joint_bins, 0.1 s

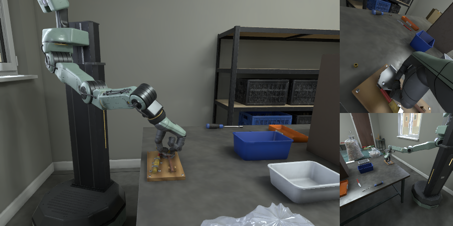R joints -62 66 33 32 -88 -61, 329 705 31, -4 -10 -99, -60 80 -6, 0, tips 22 43 128, 25 68 130, 8 54 76, -13 52 67. Torso joints 415. Base. Camera 1057 904 361, -94 -26 -22, -26 96 1

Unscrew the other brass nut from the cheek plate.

128 127 130 128 126 127 0 128 128 128 128 128 128 128 128 128 128 128 128 128 128 128 128
